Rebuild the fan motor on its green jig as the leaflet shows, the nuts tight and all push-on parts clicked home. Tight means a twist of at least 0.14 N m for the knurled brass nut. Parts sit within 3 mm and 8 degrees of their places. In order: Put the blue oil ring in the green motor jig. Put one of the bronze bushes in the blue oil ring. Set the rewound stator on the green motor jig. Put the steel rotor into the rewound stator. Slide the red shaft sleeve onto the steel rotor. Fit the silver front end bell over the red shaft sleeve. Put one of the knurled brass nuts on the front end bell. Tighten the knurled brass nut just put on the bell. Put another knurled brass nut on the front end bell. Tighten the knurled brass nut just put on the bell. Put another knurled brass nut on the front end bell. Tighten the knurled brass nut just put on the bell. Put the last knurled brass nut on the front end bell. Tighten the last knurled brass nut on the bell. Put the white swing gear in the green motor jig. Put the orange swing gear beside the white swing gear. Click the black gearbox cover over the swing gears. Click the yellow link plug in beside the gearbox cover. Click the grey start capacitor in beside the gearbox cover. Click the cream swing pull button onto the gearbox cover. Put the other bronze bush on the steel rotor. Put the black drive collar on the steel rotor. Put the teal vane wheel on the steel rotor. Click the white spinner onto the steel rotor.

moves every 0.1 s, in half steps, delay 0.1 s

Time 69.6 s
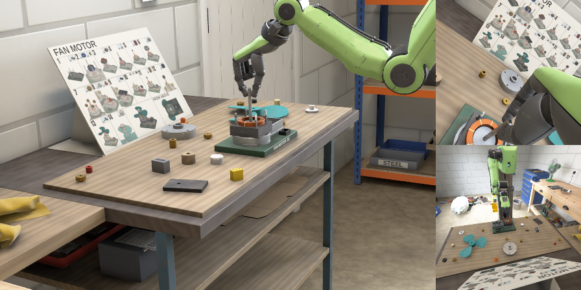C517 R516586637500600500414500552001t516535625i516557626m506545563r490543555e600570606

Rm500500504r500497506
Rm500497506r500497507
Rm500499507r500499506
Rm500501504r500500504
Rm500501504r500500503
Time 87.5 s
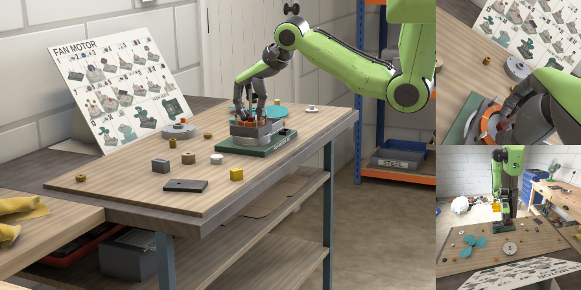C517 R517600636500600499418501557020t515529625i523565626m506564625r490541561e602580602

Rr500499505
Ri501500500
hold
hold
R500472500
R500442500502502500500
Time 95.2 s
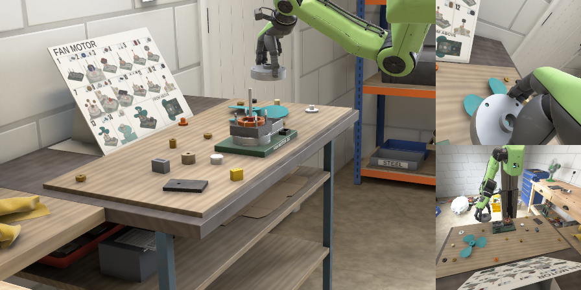C517 R534579678498600507478493597085t515498625i523599626m506598625r490543556e607565638

R563472510502532498500
R551478508502528498500
R538484506502522498500
hold
hold
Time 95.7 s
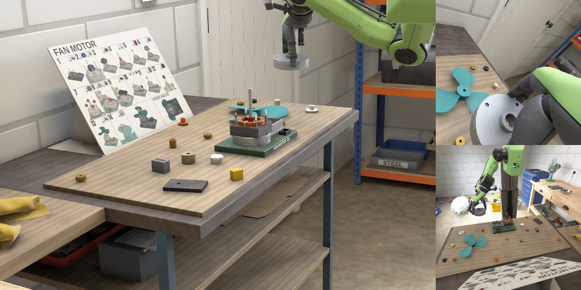C517 R546574680500600509499491600085t515498625i523599626m506598625r490543556e612561643

hold
B499500502
B495500512
B489500528
B483499544
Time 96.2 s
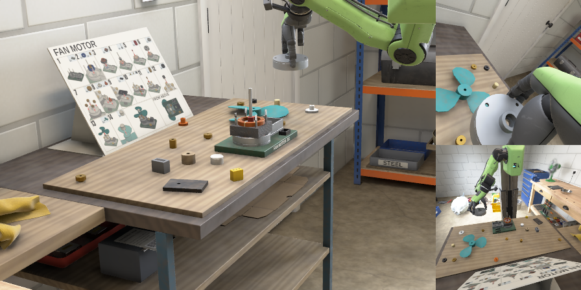C517 R544574678500600508497492600085t515498625i523599626m506598625r490543556e612561642

R501496496500500500500 B478499557
B475498566
B473498571
B472498572
B473498569
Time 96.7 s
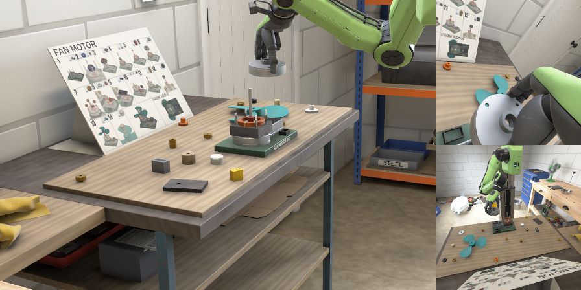C517 R527574657499600508475492597085t515498625i523599626m506598625r490543556e601561637

B476498562
B480499550
B485499536
B491500521
hold
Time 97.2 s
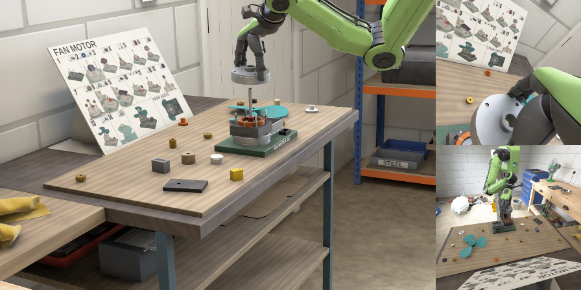C517 R517574636497600508457492590085t515498625i523599626m506598625r490543556e592561630

R500500502
hold
Rt500529500m501482500
hold
hold
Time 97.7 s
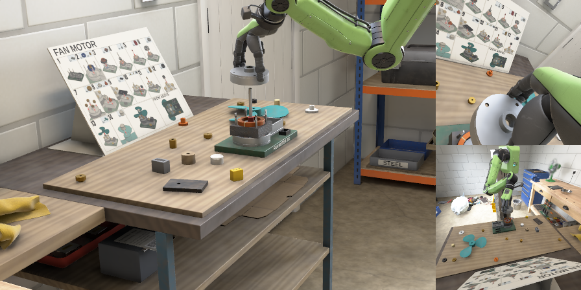C517 R517574636497600508457491590085t514498625i524599626m506598625r490543556e593561630

hold
hold
R500520502496506497500
R500538502490514497500
R500540502490514497500
R500528502494510497500t502529500i499489502
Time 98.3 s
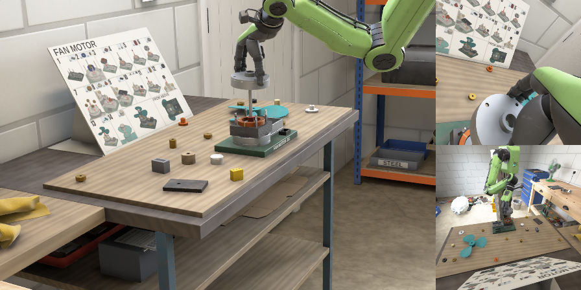C517 R517578636499600505461495592085t514498625i524599626m506598626r490543556e592562629

R502514500
R500502498498502500500
R500498498
hold
hold
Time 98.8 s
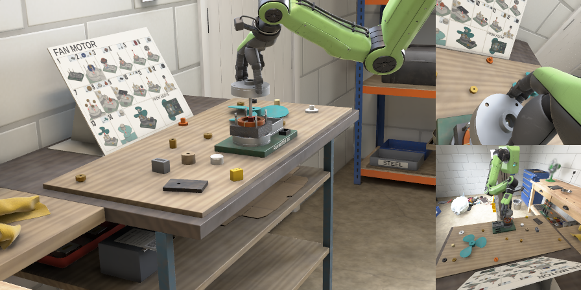C517 R517582636500600502466498594085t515498625i524599626m506598626r490543556e592563628

R500500498502492500500
R500500498504484499500
R502502498504488499500
R500504498
R500504500
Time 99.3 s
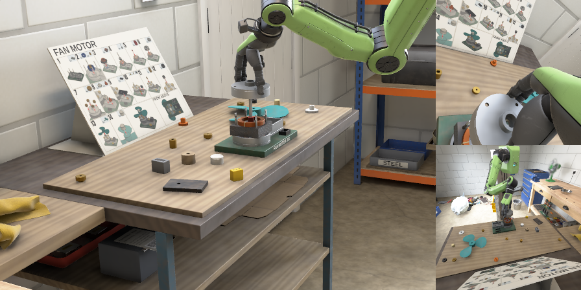C517 R517582636501600504459496591085t515498625i524599626m506598626r490543556e594563628

R500506500
R500506500500500500500
R500506498
R500504498
R500504498
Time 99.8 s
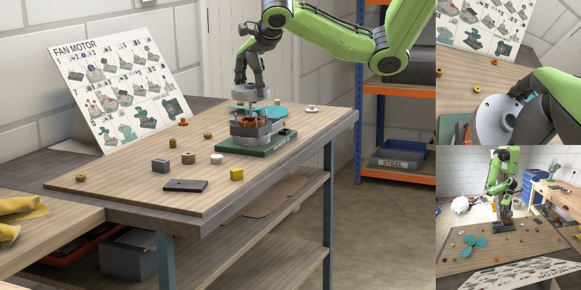C517 R517584636501600504459497591085t515498625i524599626m506598626r490543556e595563628

R500502498500500500500
hold
R500500500
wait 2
R500504500
R500512500
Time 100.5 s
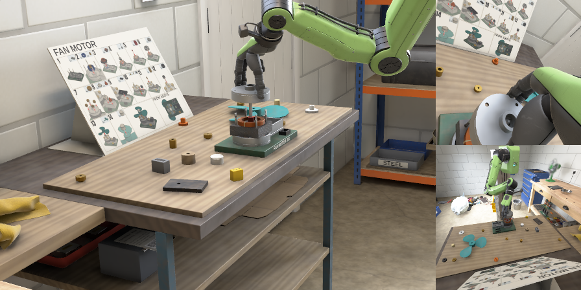C517 R517585636501600504459497591085t515498625i524599626m506598626r490543556e595564628

R500524498498500502500
R500530498498500502500
R500532500498500502500
R500532500498500500500
R500526500498500500500
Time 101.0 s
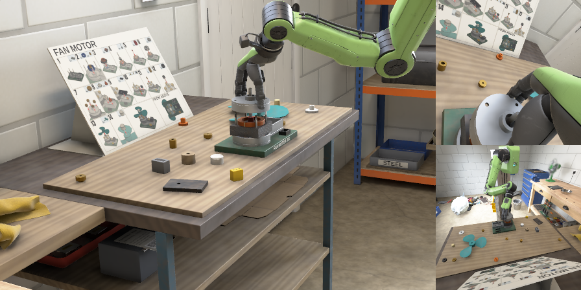C517 R517593636500600501459499591085t515498625i524599626m506598626r490543556e598565627

R500518500
R500512500
R502508498500500500500
R500504498
hold
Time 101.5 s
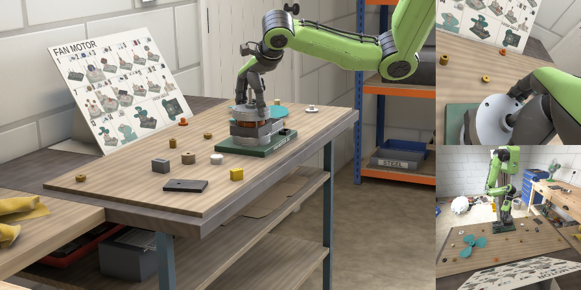C517 R517596636500600500458500591085t515498625i524599626m506598626r490543556e599566626

R500502500
R500504500500500500500t503529500m500482500
R500504500
R500504498
R500506498
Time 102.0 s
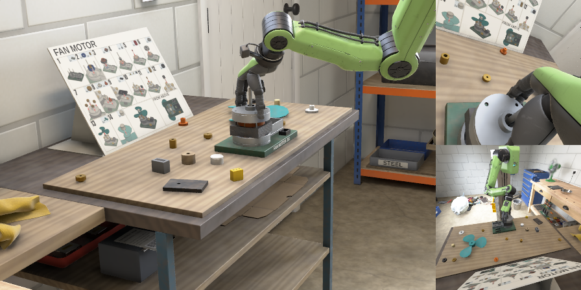C517 R517597636500600500458500591085t517498625i524599626m506598626r490543556e600566626

R500506498500500500500
R500506500t500529500
R500504500
R500502498
hold
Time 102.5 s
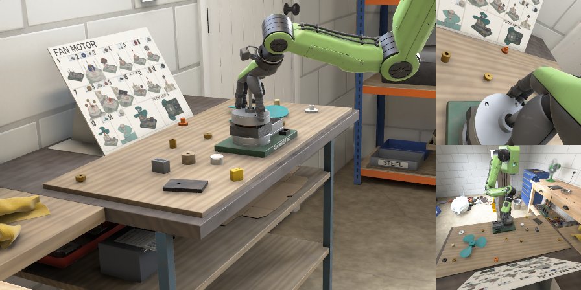C517 R517599636500600499458501591085t517498625i524599626m506598626r490543556e600566625

R500500500
hold
Rt499529500
R500502500500500500500
R500506500
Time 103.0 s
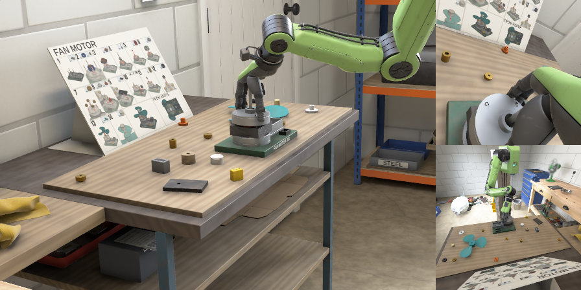C517 R517599636500600499458501591085t516498625i524599626m506598626r490543556e600566625

R502506498
R502504498t500522501i499492502m500487500
Rt500507501i500497501m500495500
R500502500t500499500i500501500m500501500
Rt500498500i500501500m500502500
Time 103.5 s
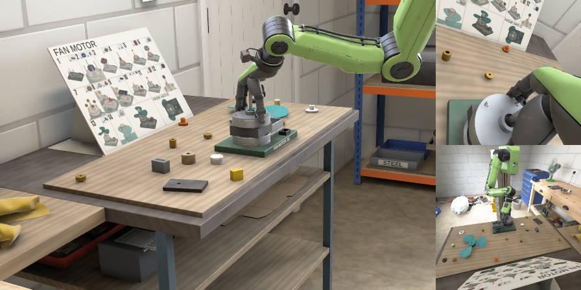C517 R517600636500600499458501591087t516497625i524600626m506599626r490543556e600566625

Rt500498500i500502499m500503500
Rt500497500i500502499m500504500
Rt500494499i499504499m500504500r500498504
Ri499505499r500499505
Ri499506498m500502499r500499505
Ri500503499r500499506
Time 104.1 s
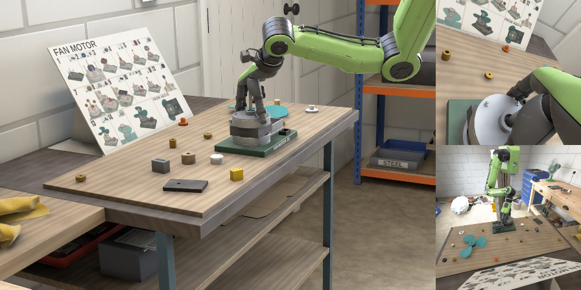C517 R517600637500600499458501591096t515489624i523604625m506604626r490542559e600566625

Ri501500500
Rr500499504
hold
hold
R500470498500510500500
